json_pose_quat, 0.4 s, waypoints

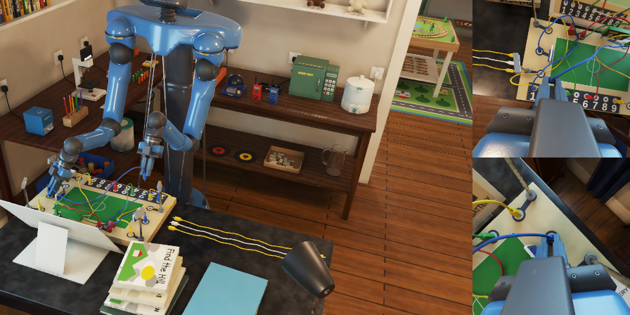R 642 -275 55, 45 -29 -84, -55 -84 0, 12. L 535 118 190, 53 0 -85, 0 -100 0, 12. Base. Camera 1937 829 1306, -81 -19 -55, -28 96 8
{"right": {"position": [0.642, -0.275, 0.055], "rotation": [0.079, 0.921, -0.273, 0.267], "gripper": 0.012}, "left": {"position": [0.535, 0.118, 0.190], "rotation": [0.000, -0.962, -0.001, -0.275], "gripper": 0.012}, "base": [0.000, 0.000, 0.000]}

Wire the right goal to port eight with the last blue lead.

{"right": {"position": [0.643, -0.277, 0.057], "rotation": [0.079, 0.922, -0.274, 0.263], "gripper": 0.000}, "left": {"position": [0.536, 0.118, 0.190], "rotation": [-0.001, -0.962, 0.004, -0.274], "gripper": 0.000}}
